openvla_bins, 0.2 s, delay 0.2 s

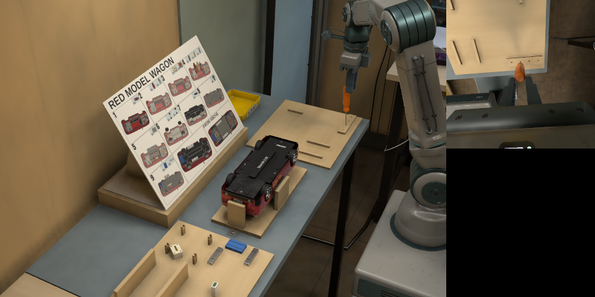R 371 -180 1722, 3 82 57, 46 -52 72, 17. Camera 983, -2 -82 -57

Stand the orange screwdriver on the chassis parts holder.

124 128 130 124 132 122 30
